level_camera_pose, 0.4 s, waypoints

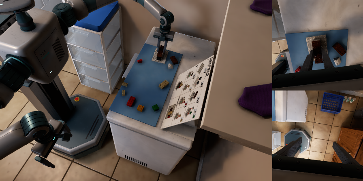R -308 844 252, 0 100 0, -34 0 -94, 128. L 191 1009 1005, -1 100 0, 95 1 -30, 30. Base. Camera 1927, 1 84 55, 100 -1 0
R423711313500600500466500406128 L548752501499600500595501470030 B500500500

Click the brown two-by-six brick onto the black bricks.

L548753501499600500595500469000
